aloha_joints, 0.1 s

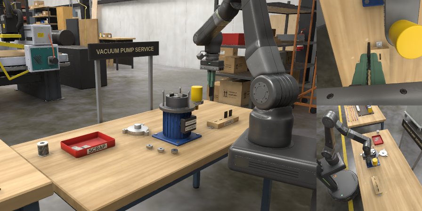R joints 35 31 90 -1 59 -109, 406 -319 257, 0 -1 -100, 97 -26 0, 4. Torso joints 474. Base. Camera -97 1036 514, 50 -83 -25, -86 -51 0
[0.602, 0.545, 1.565, -0.009, 1.028, -1.907, 0.03, 0.474, 0.000, 0.000, 0.000]

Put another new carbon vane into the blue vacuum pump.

[0.501, 0.494, 1.554, -0.003, 1.093, -1.809, 0.00, 0.474, 0.000, 0.000, 0.000]
